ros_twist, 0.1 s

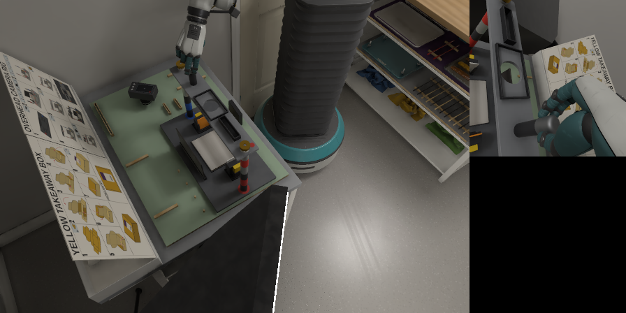R 490 -536 1154, 1 -23 -97, 99 -16 5, 16, tips 11 31 123, 23 60 125, 5 63 125, -10 43 56, -22 42 51. Base. Camera 1312 -425 1948, -53 1 -85, 3 100 -1

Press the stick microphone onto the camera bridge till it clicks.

twist: {linear: {x: 0.000, y: 0.000, z: 0.000}, angular: {x: 0.00, y: 0.00, z: 0.00}}
gripper: {position: 0.000}
thumb: {thumb_x: 0.000, thumb_y: 0.000, thumb_z: 0.000}
index: {index_x: 0.000, index_y: 0.000, index_z: 0.000}
middle: {middle_x: 0.000, middle_y: 0.000, middle_z: 0.000}
ring: {ring_x: 0.000, ring_y: 0.000, ring_z: 0.000}
little: {little_x: 0.000, little_y: 0.000, little_z: 0.000}
cmd_vel: {linear: {x: 0.000, y: 0.000}, angular: {z: 0.00}}
